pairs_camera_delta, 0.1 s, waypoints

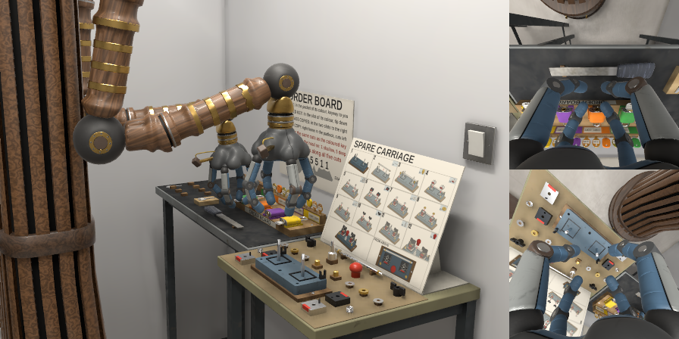R 59 78 1488, 0 97 23, -38 -21 90, 78, tips 0 -49 179, 49 0 179, 0 48 179, -48 0 179. L -59 90 1953, 11 95 28, -95 2 31, 44, tips 0 32 179, 31 0 179, 0 -32 179, -32 0 179. Base. Camera 598, 0 -97 -23

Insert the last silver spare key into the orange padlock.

R: rotation rx=-0.1 ry=+0.0 rz=+0.0 grip=+1 thumb thumb_x=+0 thumb_y=+0 thumb_z=+0 index index_x=+0 index_y=+0 index_z=+0 middle middle_x=+0 middle_y=+0 middle_z=+0 ring ring_x=+0 ring_y=+0 ring_z=+0 | L: position x=-37 y=-14 z=+59 rotation rx=+1.3 ry=+0.4 rz=-1.8 grip=+1 thumb thumb_x=+0 thumb_y=+1 thumb_z=+0 index index_x=+0 index_y=+0 index_z=+0 middle middle_x=+0 middle_y=+0 middle_z=+0 ring ring_x=+0 ring_y=+0 ring_z=+0 | base forward=+0 left=+0 turn_left=+0.0
